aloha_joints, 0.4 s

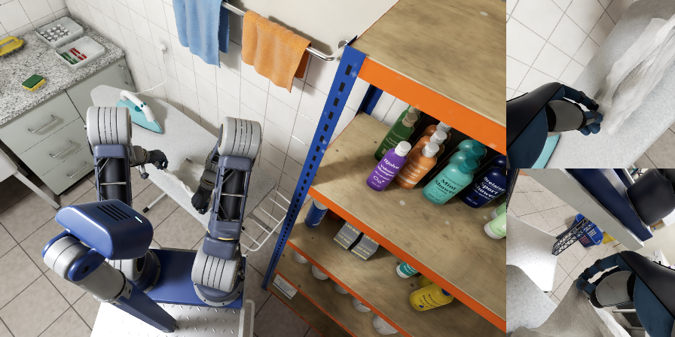R joints 10 39 21 127 16 45 -151, 473 -38 1012, 0 0 -100, -84 55 0, 0, tips 20 40 100, 21 50 105, 4 34 103, -10 38 102. L joints 3 39 -17 125 100 40 -147, 640 165 1013, -1 0 -100, -77 64 0, 0, tips 15 -43 103, 19 -52 105, 4 -31 101, -11 -39 102. Torso joints 692. Camera -32 -202 2106, 54 -1 -84, 7 -100 6
[0.045, 0.676, -0.288, 2.177, 1.745, 0.693, -2.561, 0.00, 0.015, -0.043, 0.103, 0.019, -0.052, 0.105, 0.004, -0.031, 0.101, -0.011, -0.039, 0.102, 0.183, 0.681, 0.375, 2.220, 0.274, 0.782, -2.637, 0.00, 0.020, 0.040, 0.100, 0.021, 0.050, 0.105, 0.004, 0.034, 0.103, -0.010, 0.038, 0.102, 0.692]

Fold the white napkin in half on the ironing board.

[0.041, 0.678, -0.285, 2.170, 1.749, 0.688, -2.555, 0.00, 0.018, -0.074, 0.083, 0.017, -0.031, 0.096, 0.005, -0.028, 0.100, -0.011, -0.039, 0.102, 0.188, 0.685, 0.370, 2.210, 0.268, 0.790, -2.640, 0.00, 0.017, 0.062, 0.087, 0.016, 0.031, 0.096, 0.004, 0.028, 0.098, -0.010, 0.038, 0.102, 0.692]
